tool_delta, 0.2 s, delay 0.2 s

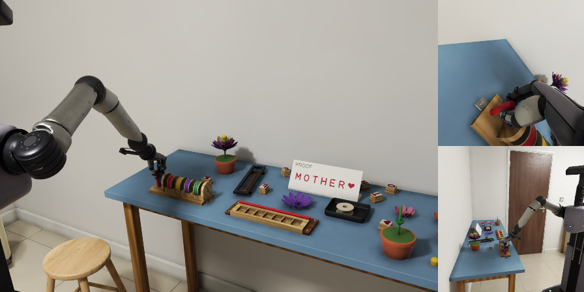R -274 678 1509, 1 100 1, 53 -1 85, 8, tips 13 28 104, 20 49 105, 5 48 105, -8 37 47. Base. Camera 740, -2 35 94, 100 5 0

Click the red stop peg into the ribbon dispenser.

R499499501501500500492t502518493i498490497m500492496r500500500 B500500500
